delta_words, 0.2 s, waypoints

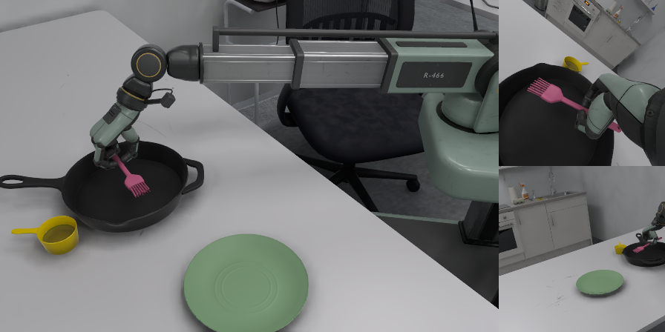R -281 627 769, 0 100 0, -81 0 -59, 0, tips 18 36 105, 19 57 107, 6 45 63, -10 42 56. Camera 695, 0 63 77, 100 0 0

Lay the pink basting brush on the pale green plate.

R right 1 up 6 near 1t501506497i501493497m500500500r499501499
